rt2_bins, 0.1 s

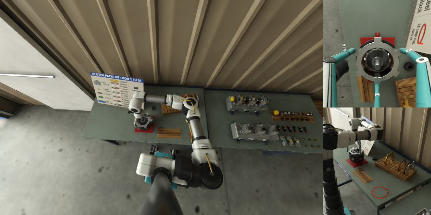R 340 247 129, 0 -1 -100, 92 -38 0, 152, tips 0 -81 199, 72 42 200, -71 42 200. Base. Camera 39 12 1122, 42 8 -91, 20 -98 0

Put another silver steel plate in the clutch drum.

0 128 128 128 128 128 128 55 128 128 128 128 128 128 128 128 128 128 128 128
